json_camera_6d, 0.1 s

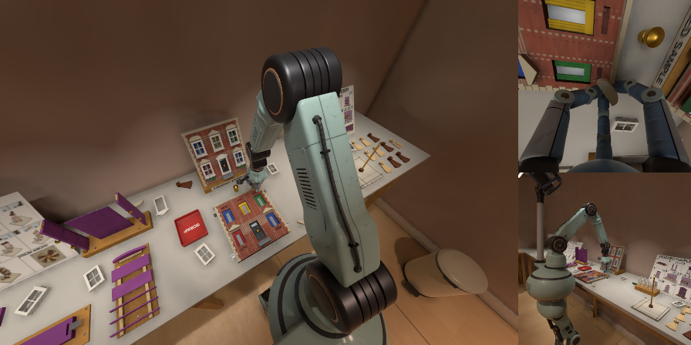R -13 62 827, -3 57 82, -13 -82 56, 14, tips 0 -12 145, 21 12 147, -8 3 145. Base. Camera 745, 0 -63 -78
{"arm": {"position": [-0.013, 0.062, 0.827], "rotation": [-0.991, 0.088, -0.102, -0.131, -0.816, 0.563], "gripper": 0.014, "thumb": [0.000, -0.012, 0.145], "index": [0.021, 0.012, 0.147], "middle": [-0.008, 0.003, 0.145]}, "base": [0.000, 0.000, 0.000]}

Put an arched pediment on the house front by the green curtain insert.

{"arm": {"position": [-0.015, 0.071, 0.821], "rotation": [-0.975, -0.202, 0.090, 0.217, -0.798, 0.562], "gripper": 0.000, "thumb": [0.000, -0.010, 0.145], "index": [0.012, 0.008, 0.144], "middle": [-0.002, 0.004, 0.143]}, "base": [0.000, 0.000, 0.000]}
